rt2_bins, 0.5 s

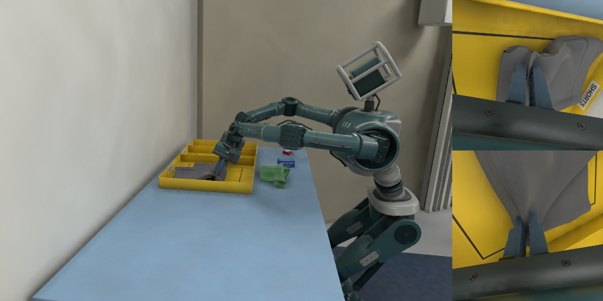R 635 -100 66, 40 1 -92, 92 -1 40, 6. L 633 107 65, 41 0 -91, 91 -1 41, 7. Base. Camera 389 1539 555, 14 -95 -26, -99 -15 2

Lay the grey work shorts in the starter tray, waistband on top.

0 101 128 112 128 152 128 243 101 127 112 128 153 128 243 128 128 128
